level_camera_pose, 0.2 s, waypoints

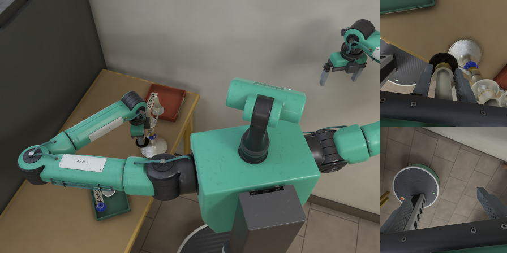R 520 976 919, 0 100 0, 98 0 17, 110. L -207 1209 835, 1 100 0, -1 0 100, 36. Base. Camera 2207, -1 81 59, 100 1 0
R630744480500600500598500517110 L448802459501600500499500600036 B500500500

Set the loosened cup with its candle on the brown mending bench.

L448802459500600501545499589036
